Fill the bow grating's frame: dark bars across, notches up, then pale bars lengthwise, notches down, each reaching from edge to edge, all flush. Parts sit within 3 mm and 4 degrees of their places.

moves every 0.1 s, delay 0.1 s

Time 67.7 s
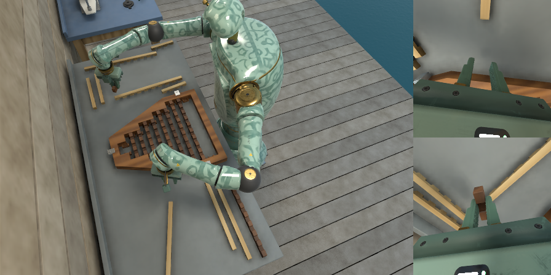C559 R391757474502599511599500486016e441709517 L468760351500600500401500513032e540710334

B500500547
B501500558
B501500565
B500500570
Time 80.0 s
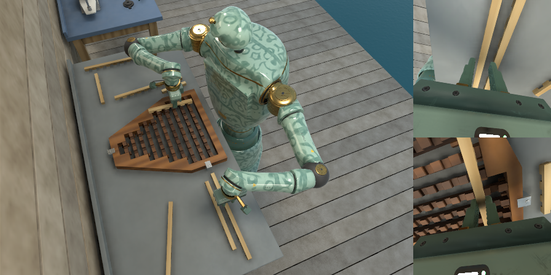C559 R467758446497600500465499594015e420718497 L524760327500600500407500464028e595713339

R504504500499499500500
hold
hold
hold
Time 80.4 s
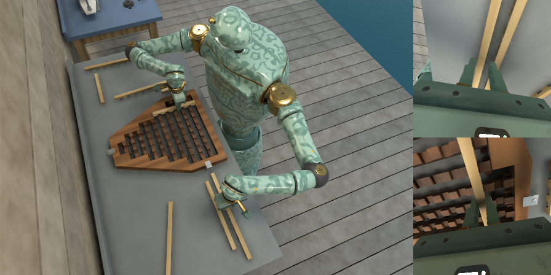C559 R468759446497600499464500593015e420719496 L524761326500600500407499464028e595713339

R500502500 L500501501
R500504499499501501500 L500504501
R500505500 L500506501
R500504501 L500508501
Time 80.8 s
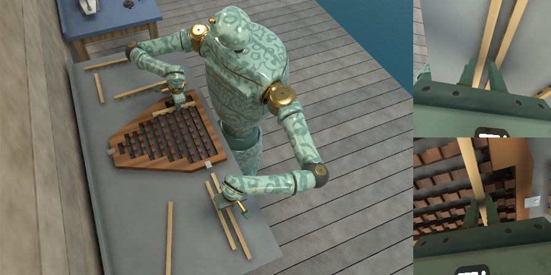C559 R468761445496600498464500593015e420721496 L524763326499600500407499464028e595714339

R501502501 L500509501500499500500
R503501501 L500509501
R503502501500500499500 L501509500
R501503501501500497500e502509502 L501509500
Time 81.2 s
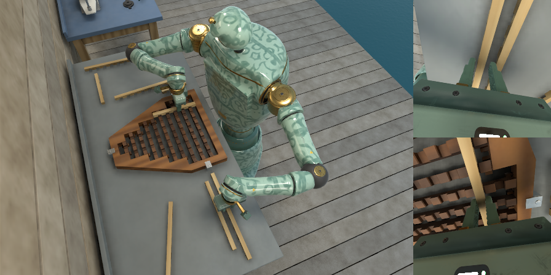C559 R469762446496600498464501593015e420721496 L524767326500600500407499463028e595716340

R501504501501500497500 L500507500
R501504501501500498500 L500506500
R501505500 L501503501
R501507500
